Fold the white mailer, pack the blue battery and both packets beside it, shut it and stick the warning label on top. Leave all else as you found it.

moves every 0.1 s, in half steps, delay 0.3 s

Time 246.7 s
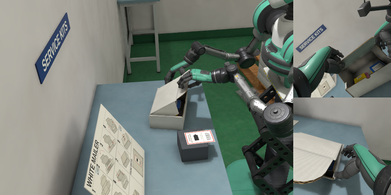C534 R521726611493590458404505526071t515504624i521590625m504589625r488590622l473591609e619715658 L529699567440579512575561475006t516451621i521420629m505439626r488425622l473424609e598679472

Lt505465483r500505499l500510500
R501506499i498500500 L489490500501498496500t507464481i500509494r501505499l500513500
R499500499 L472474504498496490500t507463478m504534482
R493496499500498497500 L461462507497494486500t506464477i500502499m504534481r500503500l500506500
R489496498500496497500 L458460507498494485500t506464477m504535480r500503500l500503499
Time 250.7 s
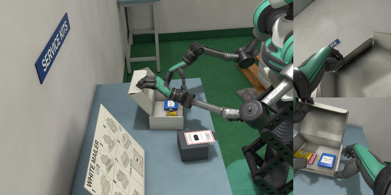C534 R519726611494590457403504524068t516505625i521589625m504587625r488589622l472591608e618714658 L479699574404524515522597487000t515446622i520432624m502434632r488437622l473439609e588696503

Rt498502500 Lt507463475m505535483r500506498l500501500
Rt498501500i500498501m500501500 L506510505501500490500t503480490i500502500m503518494r500503499
L510492510501496487500t499500500i500500501m500501500r501500500l500499500
L515476514501496484500t500501500i500499500m500499500r500499500
Rt499501500i500499500 L516468515499496483500t500501500i500498500m500498500r500498500l500498500
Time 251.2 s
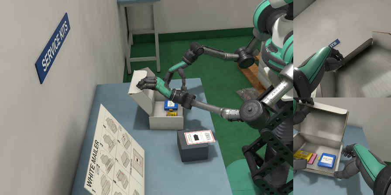C534 R519726610494590457403504524069t516504625i521589625m504588625r488590622l473592608e618715658 L479699574404525515523596486000t515446622i520432624m501434632r487436622l472440609e588696503

L519466512498496485500t501501499i500498499m500498499r500498500l500497500e502496489
Rt499502500 L527472506499496486500t501502500i500497500m500498499r500497500l500497500e505494483
Ri499495500m500498500r500491500l500492501 L533476500499498486500t501515501i500490501m501494497r500493500l500494500
Rt498502500i499499500m500501500r500500499l500498501 L535478497498500487500t500525502i501484501m502493497r500488500l500485500
Rr500502500l500502499 L535480497498500490500t500528502i501481501m502491497r500484500l499483500
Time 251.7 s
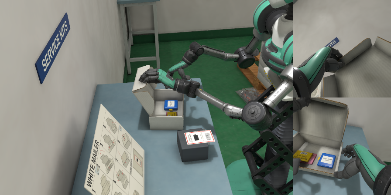C534 R519727611493590457403504524070t517504625i522589625m504588625r488590622l473592608e618715658 L483692576407536510534593487003t514448622i520430624m502431631r487433622l472436609e589696501

Rt499501500 L538484497498500490500t500526500i501482500m501491496r500483500l500482500
Rt499501500 L540486499500500492500t500521500i500484500m501491497r500484500l502488500
Ri500496501m500498500r500491500l499494500 L540488499500500492500i500491500r500492499l502495500
L538488500500500492500i500498500r500498499l501499500e506496481
L538488497498500493500i500503500r500503500l500501500e505494480
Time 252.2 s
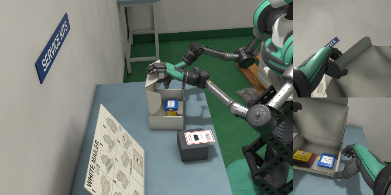C534 R519727610494590457403504524071t516503624i521589625m504589625r488590622l473588609e618714658 L494687576411545509544589486053t515481624i521405626m504420626r487413622l471414609e592695495

Ri500500501m500501500r500507500l500505499 L538486497500500494500i500504500r500504500l499501500e506496484
Rl500509499 L537484499500500494500i500504500r500504500e507496487
L537482499500500494500i500504500r500504500l500501500
L537482499498500493500i500504500r500503500
Ri500496500m500499500r500492500l500494501 L535482497498500493500i500504500
